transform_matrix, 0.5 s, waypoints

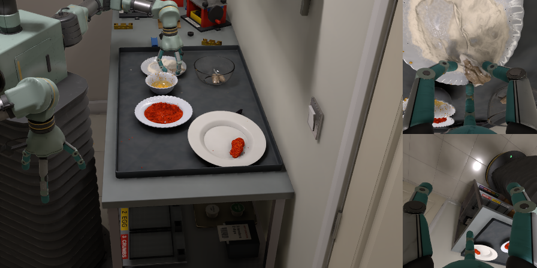R 416 -320 230, 0 0 -100, -50 86 0, 142, tips 0 -82 147, 71 41 147, -71 41 147. L 234 626 33, 14 -6 -99, 8 100 -5, 54, tips 0 35 147, 30 -18 147, -30 -17 147. Base. Camera 1189 -1066 1108, -35 73 -59, 89 46 3
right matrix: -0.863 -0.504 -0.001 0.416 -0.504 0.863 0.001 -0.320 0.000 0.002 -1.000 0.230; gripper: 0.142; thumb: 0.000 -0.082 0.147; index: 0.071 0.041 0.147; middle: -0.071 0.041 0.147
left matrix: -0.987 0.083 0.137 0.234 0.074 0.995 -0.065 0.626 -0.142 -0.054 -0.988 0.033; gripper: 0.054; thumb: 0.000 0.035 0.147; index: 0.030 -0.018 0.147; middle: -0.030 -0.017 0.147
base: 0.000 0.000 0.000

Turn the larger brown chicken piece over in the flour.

right matrix: -0.863 -0.504 -0.002 0.416 -0.504 0.863 0.003 -0.320 0.000 0.003 -1.000 0.229; thumb: 0.000 -0.083 0.147
left matrix: -0.987 0.082 0.140 0.235 0.074 0.995 -0.064 0.628 -0.145 -0.052 -0.988 0.026; gripper: 0.036; thumb: 0.000 0.025 0.147; index: 0.021 -0.012 0.147; middle: -0.022 -0.013 0.147
